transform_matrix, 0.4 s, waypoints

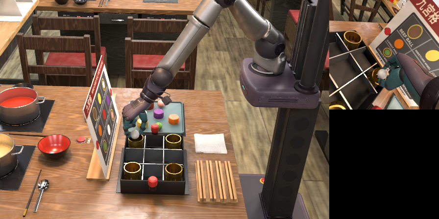R 567 252 104, -1 0 -100, 90 43 -1, 18, tips 14 23 124, 15 69 125, 6 43 70, -9 41 62, -22 40 56. Base. Camera 473 1589 1060, -1 -84 -54, -100 -1 3
matrix: -0.427 0.904 -0.006 0.567 0.904 0.427 0.001 0.252 0.003 -0.005 -1.000 0.104; gripper: 0.018; thumb: 0.014 0.023 0.124; index: 0.015 0.069 0.125; middle: 0.006 0.043 0.070; ring: -0.009 0.041 0.062; little: -0.022 0.040 0.056
base: 0.000 0.000 0.000

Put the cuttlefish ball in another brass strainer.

matrix: -0.427 0.904 -0.005 0.567 0.904 0.427 0.001 0.251 0.003 -0.004 -1.000 0.099; gripper: 0.014; thumb: 0.014 0.026 0.124; index: 0.015 0.067 0.125; middle: 0.006 0.043 0.071; ring: -0.009 0.041 0.063; little: -0.021 0.040 0.058
